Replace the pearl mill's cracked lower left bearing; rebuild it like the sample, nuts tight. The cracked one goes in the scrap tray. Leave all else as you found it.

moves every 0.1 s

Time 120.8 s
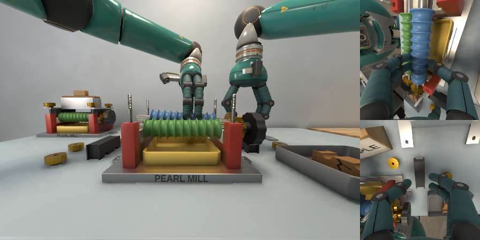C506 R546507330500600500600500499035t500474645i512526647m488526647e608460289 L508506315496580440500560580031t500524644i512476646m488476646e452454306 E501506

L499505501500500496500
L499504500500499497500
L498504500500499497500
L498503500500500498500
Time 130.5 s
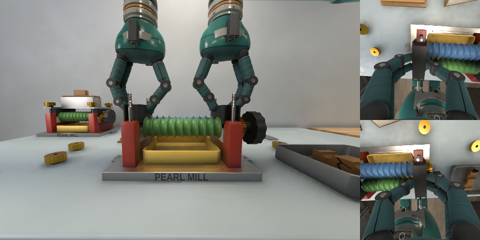C506 R523498310501600500600499499020t500482644i512519646m488519646e595449295 L483500309496600499600504498020t500517643i512480646m488480646e412440295 E501506

R500505500 L501505500
R500505500 L500505500
R499505500 L500505500
R499504500 L500504500
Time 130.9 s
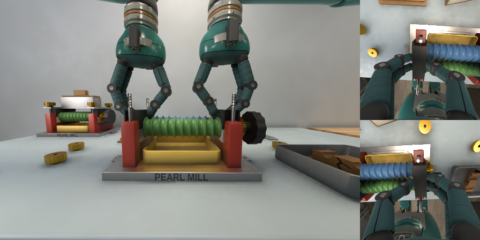C506 R523500310502600500600498499020t500482644i512519646m488519646e595450295 L483502309496600499600504498020t500517643i512480645m488480646e412441296 E501506

hold
hold
R500504500t500516494i500485495m500485495 L500503500t500481492i500518494m500518494
Rt500501500i500499500m500499500 Lt500500501i500501500m500501500
Rt500499500i500501500m500501500 Lt500501500i500499500m500499500
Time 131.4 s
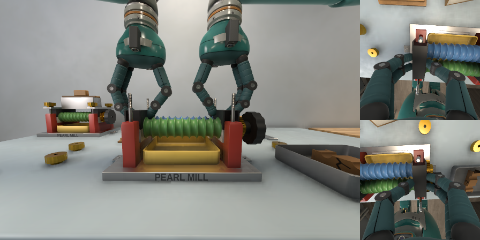C506 R523500310502600501600498499022t500480645i512519646m488520647e595450295 L483502309496600500600504498022t500519644i512479646m488479646e412441296 E501506

Rt500498500i500503500m500503500 Lt500502500i500497500m500497500
R500503501t500497499i500504500m500504500 Lt500503500i500497500m500497500
R500501500t500495500i500507501m500507500 L500499500t500503500
R500492500t500494500i500508501m500508500 L500490501t500503500i500498500m500498500
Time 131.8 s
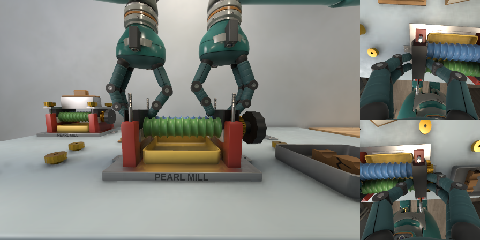C506 R523500310502600500600498499030t500476644i512523646m488524646e595450295 L483502309497600499600503498028t500521644i512476646m488476646e412442296 E501506

R501481501t500496501i500508501m500507500 L500479501t500503500i500499500m500499500
R502471503500503500500i500503501m500502500 L495473501500498500500t500504501i500499500m500499500e497485492
R504468506500506500500t500498500i500501500m500501500 L488475503500495500500t500504501i500499500m500499500
R509475514500512500500t500498500 L476490507500492500500t500504501
